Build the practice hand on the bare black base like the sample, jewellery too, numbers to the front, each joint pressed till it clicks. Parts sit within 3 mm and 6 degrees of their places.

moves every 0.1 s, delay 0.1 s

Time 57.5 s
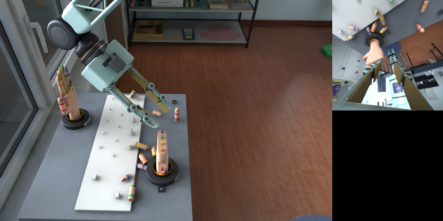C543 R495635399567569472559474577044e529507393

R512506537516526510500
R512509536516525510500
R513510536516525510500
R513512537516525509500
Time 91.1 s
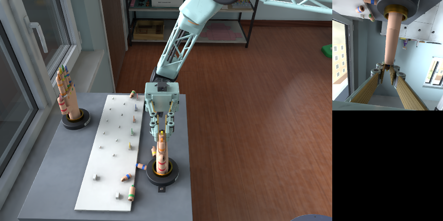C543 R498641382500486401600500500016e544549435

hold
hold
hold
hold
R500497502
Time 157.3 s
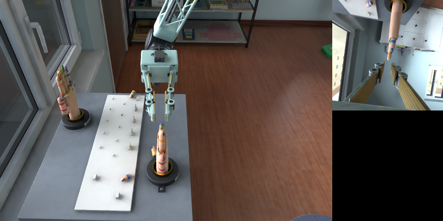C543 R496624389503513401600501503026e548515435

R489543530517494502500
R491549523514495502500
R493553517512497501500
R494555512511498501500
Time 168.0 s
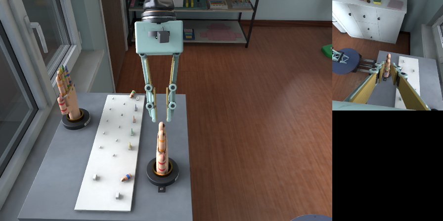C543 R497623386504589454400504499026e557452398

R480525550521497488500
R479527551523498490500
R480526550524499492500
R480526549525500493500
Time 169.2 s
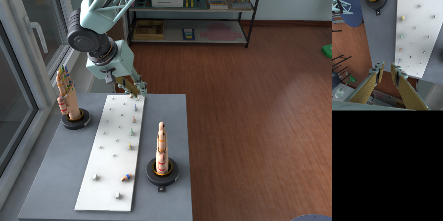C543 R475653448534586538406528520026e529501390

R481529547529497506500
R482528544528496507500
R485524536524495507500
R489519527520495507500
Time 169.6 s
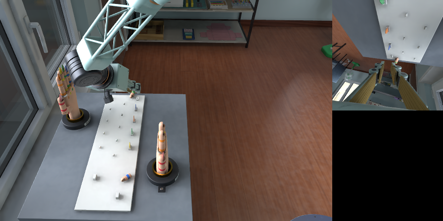C543 R467665467530568567405515528026e524525388

R493513518516495506500
R495509512512495504500
R497506506508496503500
R499504503506497502500
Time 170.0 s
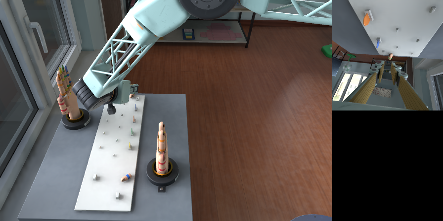C543 R464671476523554581403503525026e522538387

R499503501
hold
R500500500500499500500
hold
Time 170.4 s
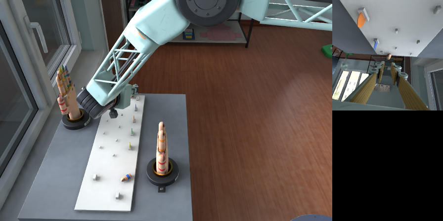C543 R464672477520550584403500523026e522541386

hold
R500504502
R500509503500501500500
R501514505500502500500
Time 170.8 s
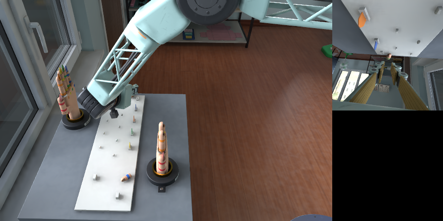C543 R464672477519550584402500522026e522540386

R501516505
R501515505
R500510503
R500506502
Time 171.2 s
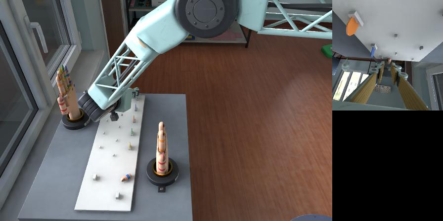C543 R464678479521550584403501524026e522548388

R501505501
R501503501500500500500
hold
hold
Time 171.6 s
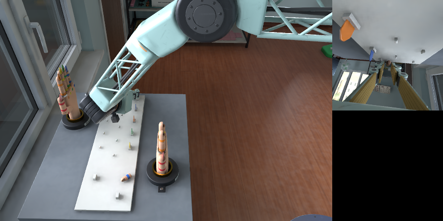C543 R464681480521550584403500524026e522550388

R500500500500500500474
hold
hold
hold
hold
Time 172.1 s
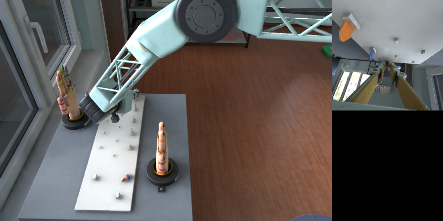C543 R464681480521550584403500524016e522550388

hold
hold
hold
R500492500
R500483500499500500500
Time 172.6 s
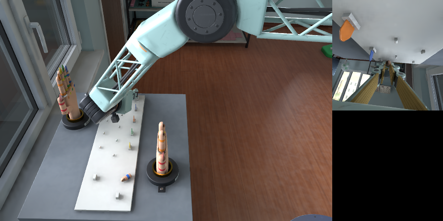C543 R464680480521550584403500524015e522550388

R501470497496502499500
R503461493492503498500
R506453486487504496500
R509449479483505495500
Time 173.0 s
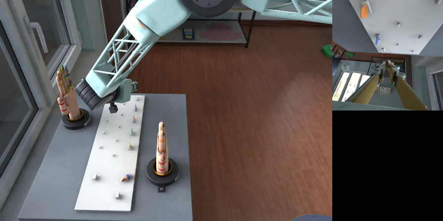C543 R465667478522555581403503524015e523537388

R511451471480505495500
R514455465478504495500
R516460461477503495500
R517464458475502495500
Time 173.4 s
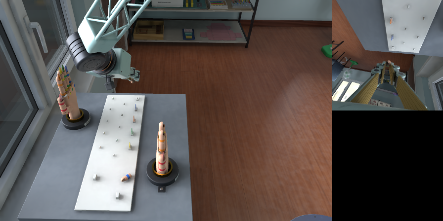C543 R470647465527573563404515524015e527507388

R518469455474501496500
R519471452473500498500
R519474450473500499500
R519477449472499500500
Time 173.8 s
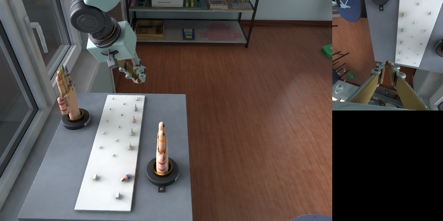C543 R477634445528589537404524516015e536483388

R519481449472499501500
R520482448472499503500
R520484447472499504500
R521486446472500505500
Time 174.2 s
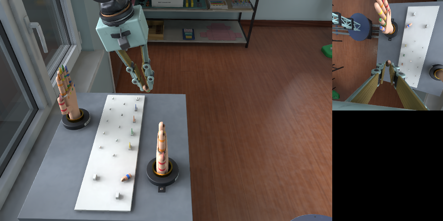C543 R485626423523597505403523504015e545465390

R520490446472500507500
R520493446472501508500
R518497451475502508500
R515501459478503508500
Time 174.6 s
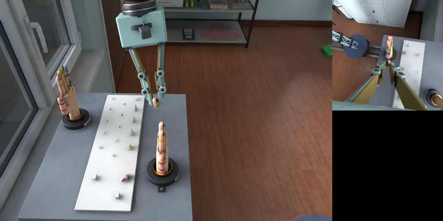C543 R494623400513595472401512497015e554454394

R511505470482503507500
R507508481486504506500
R503509490491503504500
R501509496495502503500
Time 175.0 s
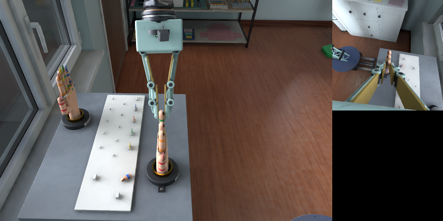C543 R498625389502588453400502500015e557453400

hold
R500502501
hold
hold
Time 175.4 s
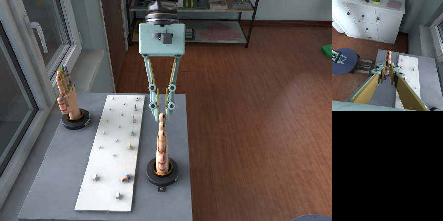C543 R498627389499587450400500501015e557455403

R500502499
R500505499
R499506500
R499506500
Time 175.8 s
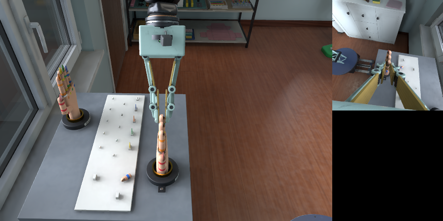C543 R498628388500587450400500501015e557455403

R500505500
R500505500500500500500
R500504500
hold
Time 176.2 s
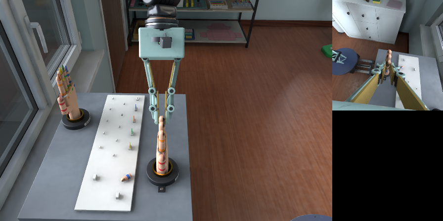C543 R498629388500586450400500500015e556457403

hold
R500505499
R500507499
R500510499502500500500
R500511498503500500500
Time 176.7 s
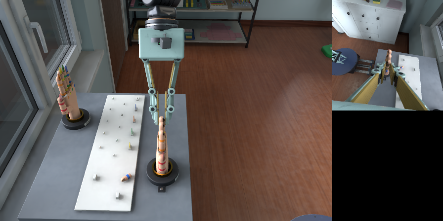C543 R498630388500586449400500500015e555458404

R500511497
R500512497503501500500
R500513498
hold
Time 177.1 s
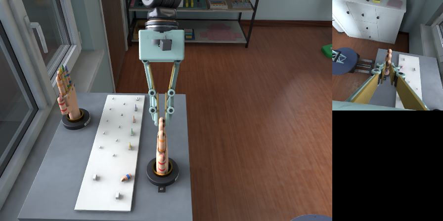C543 R498631388500587450400500501015e555458404

hold
R500508498502500500500
R500503499501500500500
R500501500
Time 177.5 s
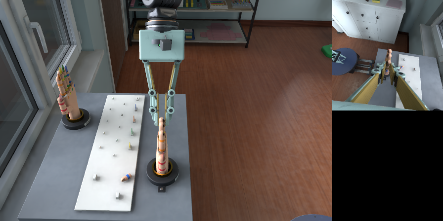C543 R498631388499586450400500501015e555458404

R500499500500500500500
hold
hold
R500499500500500500510
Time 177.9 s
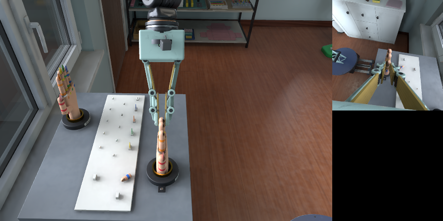C543 R498631388500587450400500501015e555458404

hold
hold
R500499500
R500499500
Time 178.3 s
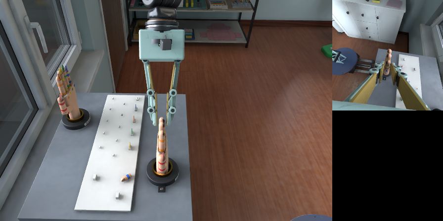C543 R498630388500587450400500501025e555458404

R500493501
R499484503500500499500
R497470504503504497500
R494463503507508494500
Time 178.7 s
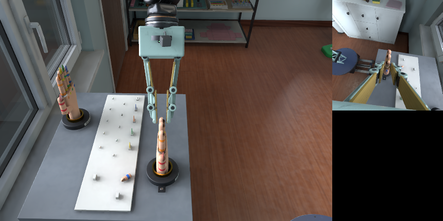C543 R498627389500587450400500501025e557455403

R487469497511511492500
R480484492514513490500
R475498487515515489500
R473506484516516491500
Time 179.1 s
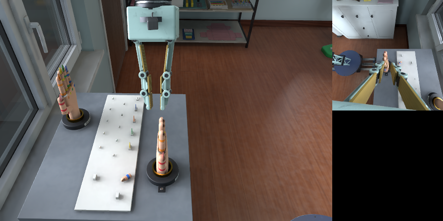C543 R493615389502592462402510517025e560445393

R473514483516516492500
R473524482516517493500
R472532482516518495500
R472540482515518497500
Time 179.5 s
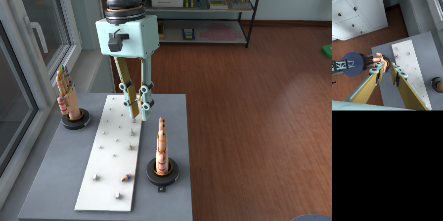C543 R482620382509598481411516543025e551450378

R475548482515518498500
R478555484514517499500
R482558487512514500500
R487558491510512501500
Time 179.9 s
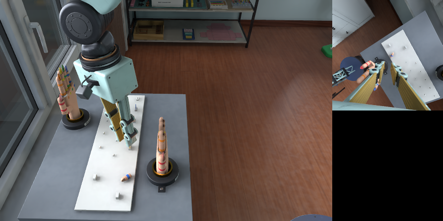C543 R471639375513599498427510567025e538467365

R491556494508510502500
R495549496506507502500
R498537498504504501500
R499526499503503501500
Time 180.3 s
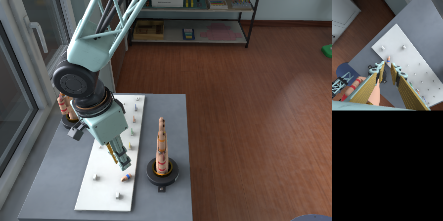C543 R467662372515599508438503578025e528486359

R500520500
R500514500501501501500
hold
R500502500
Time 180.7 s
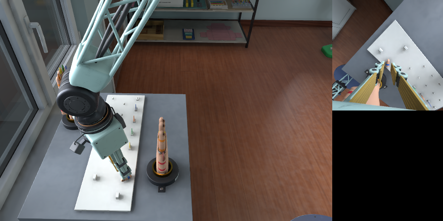C543 R466671372515598510440501580025e525494358

R500500500500500501500
hold
R500500500
R500502500
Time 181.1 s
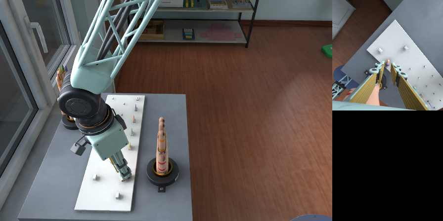C543 R466671372514598510440500580025e525494357

R500506500
R500512500
R501516501
R501516501
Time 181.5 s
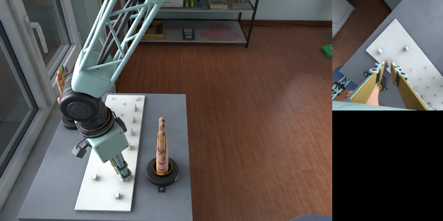C543 R467675372515598510440501580025e525496358

R501513501
R500509500
R500506500
R500503500
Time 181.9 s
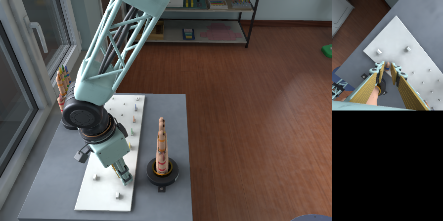C543 R467680372515598510440501580025e523501358

hold
R500500500
R500500500500500500475
hold
hold
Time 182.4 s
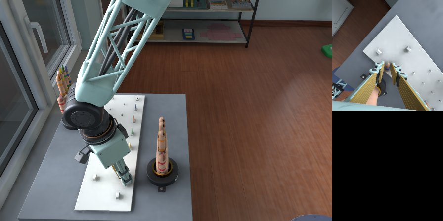C543 R467680372514598510440500580025e523501358

hold
hold
hold
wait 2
R500493500
